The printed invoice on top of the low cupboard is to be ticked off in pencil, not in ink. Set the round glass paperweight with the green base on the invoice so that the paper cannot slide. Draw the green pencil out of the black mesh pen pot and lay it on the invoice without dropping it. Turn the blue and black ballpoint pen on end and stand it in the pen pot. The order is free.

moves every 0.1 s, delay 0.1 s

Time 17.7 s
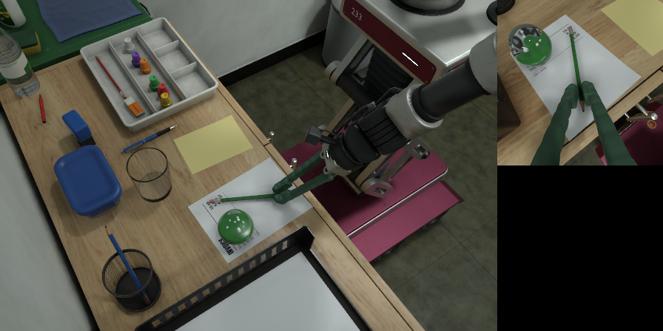C557 R515694363436577494491500600006e600565363

hold
R501494500
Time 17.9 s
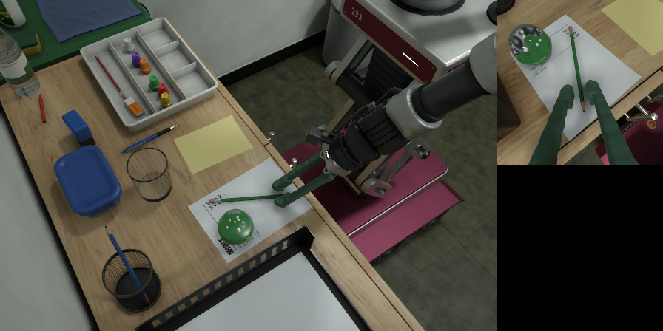C557 R515694363436577494491500600020e600566363

R502484500501499498500
R498474503502497495500
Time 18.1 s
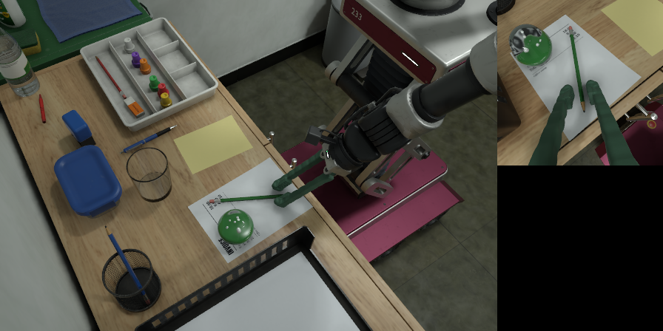C557 R515693363436577494491500600020e601565363

R489466508502496493500
R477472513503494490500
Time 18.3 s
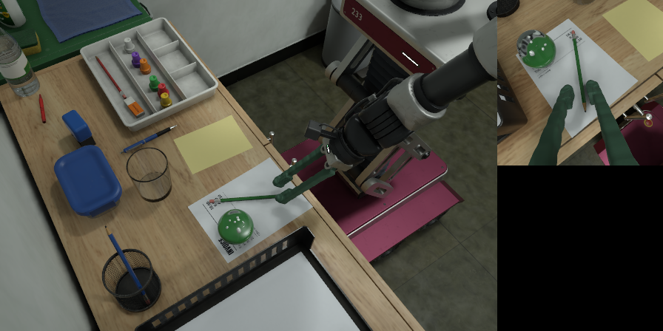C557 R514688363439579494488499599020e598557366

R465485519504493488500
R457496523504493487500
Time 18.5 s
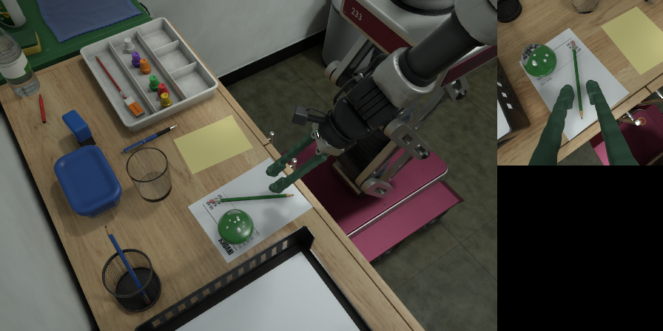C557 R511683365443582493486498599020e587547371

R455499525503493487500
R456498525503492487500
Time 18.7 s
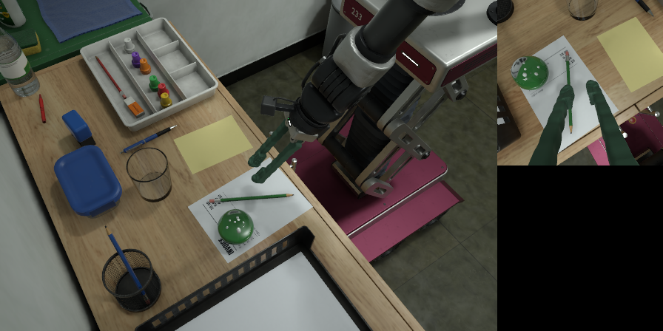C557 R500681371453588494479496598020e569541378

R456498525504492487500
R454498525504493488500
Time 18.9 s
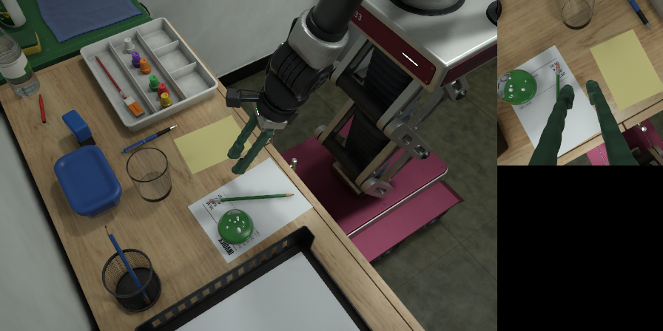C557 R491681376462592494473495596020e552538389

R454499525503493488500
R455499523503493488500
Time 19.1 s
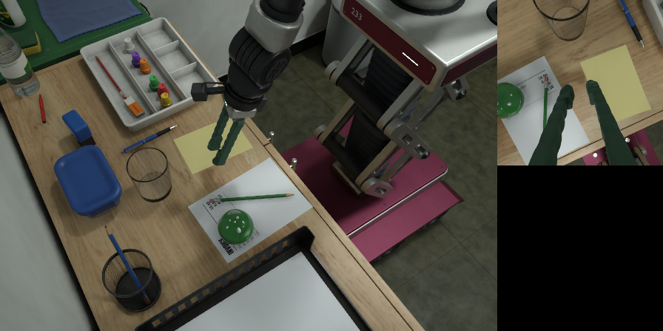C557 R480681381471595495467494594020e539537399

R453498521503493488500
R452499517503493488500
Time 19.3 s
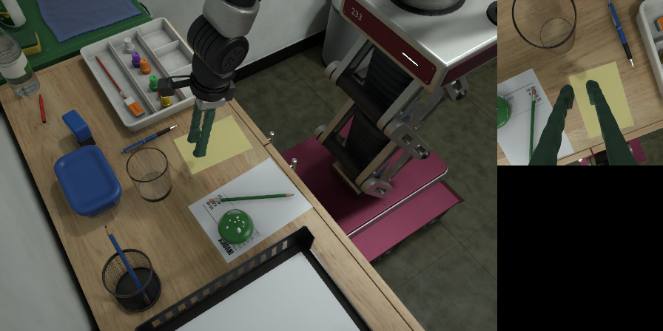C557 R470681386480598497461495592020e527539410

R451499514503494489500
R455499510503495490500
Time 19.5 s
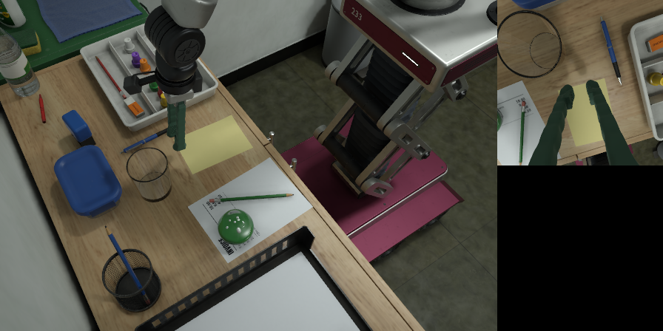C557 R459680389489599499456496590020e518545419

R461499506502495492500
R465499505502496493500
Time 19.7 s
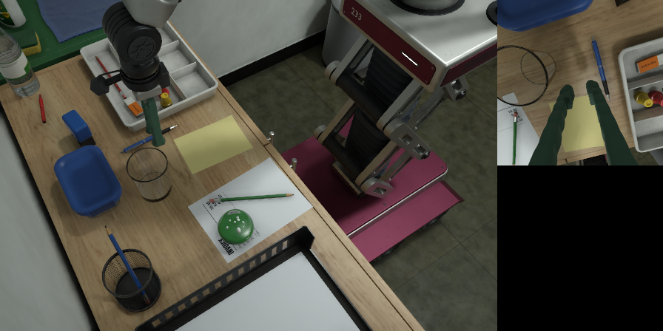C557 R449680391497600501452497588020e511554423

R471502505502497494500
R478507505502497495500
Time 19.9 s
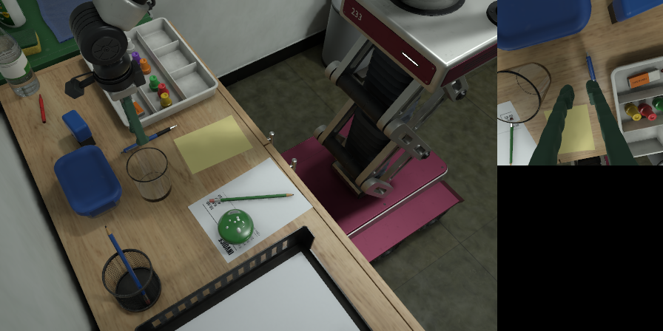C557 R440680392503600503449499586020e506563424

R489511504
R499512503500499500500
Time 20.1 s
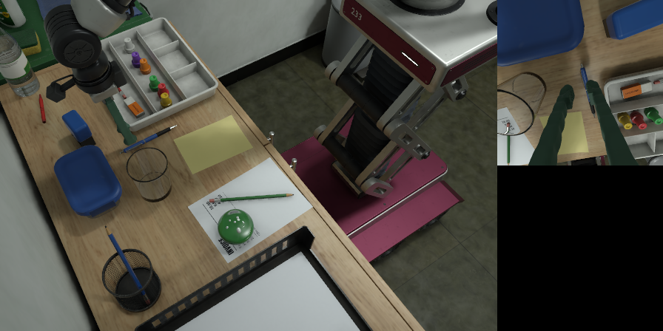C557 R435682392508600505447500585020e503575424

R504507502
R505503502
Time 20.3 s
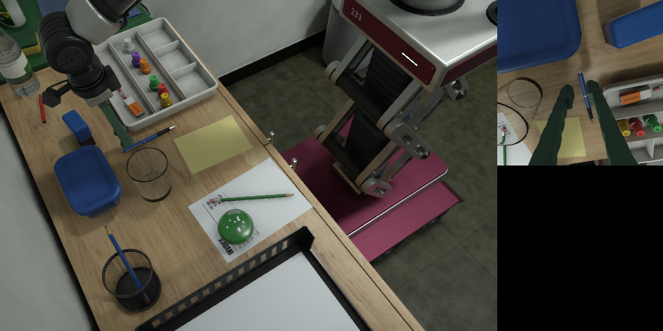C557 R433685393508600505447500585020e502579424

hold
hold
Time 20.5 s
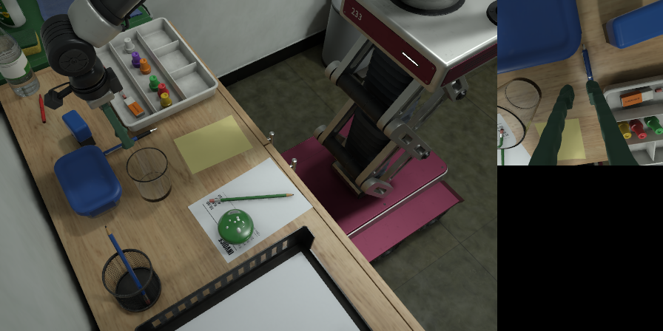C557 R434686393508600505447500584020e502580424

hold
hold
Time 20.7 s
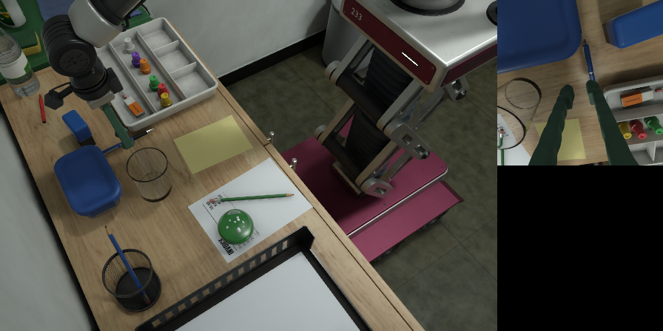C557 R434686393508600505447500585020e502579424

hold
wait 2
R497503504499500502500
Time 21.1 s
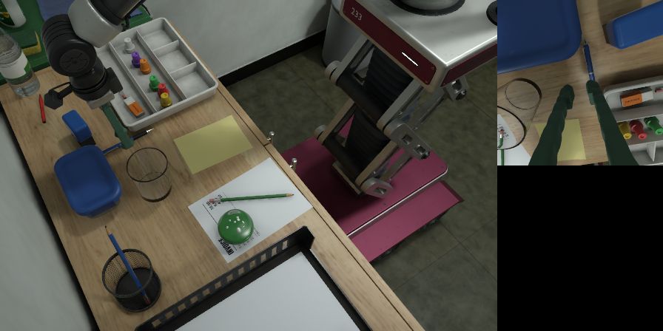C557 R433686393508600505447500585020e502579424

R490507507497499504500
R489510509497499505500
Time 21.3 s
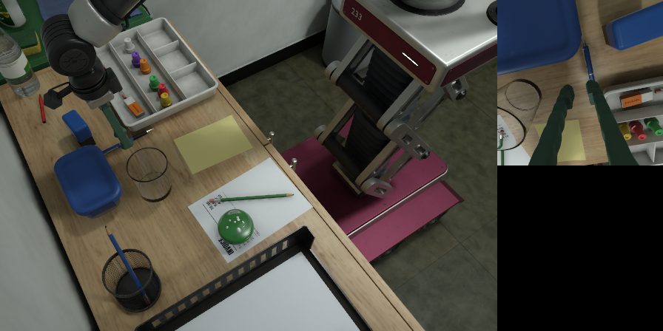C557 R432686393507600504447500584020e502580424

R491511508497499504500
R497513505498499503500
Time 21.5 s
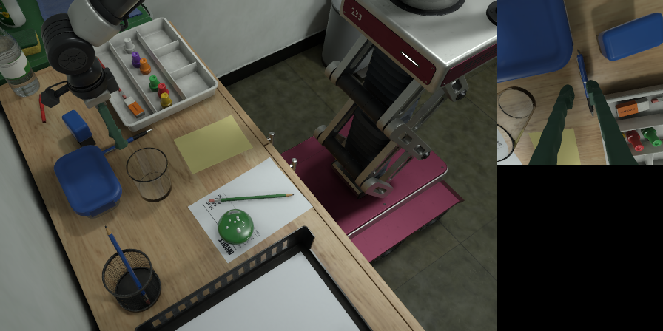C557 R428689394503600502446500584020e501582426

R501514503
R505513502
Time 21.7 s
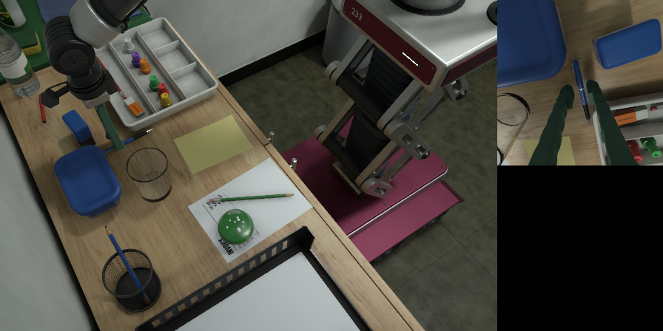C557 R426692395501600501445500584020e500585427

R506510502
hold
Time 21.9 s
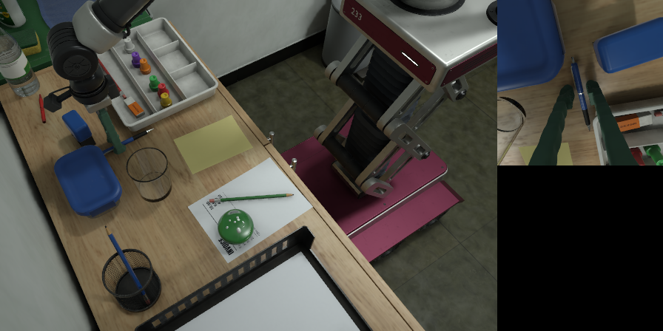C557 R427695395501600501445500584020e500587427

hold
R507501503500500499480
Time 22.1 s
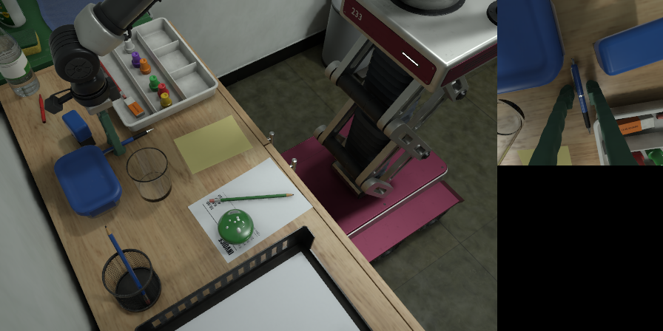C557 R426696395500600500445500584020e500588427

hold
hold
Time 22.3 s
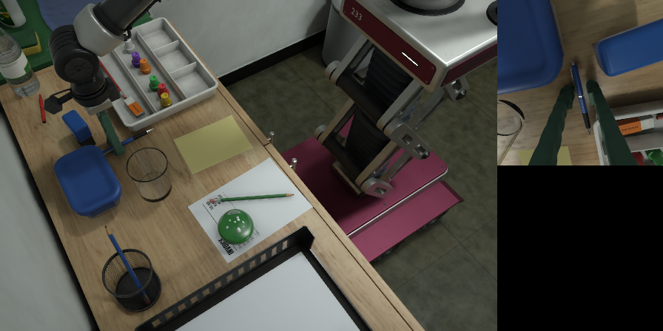C557 R426696395501600500445500584019e500588427

hold
hold
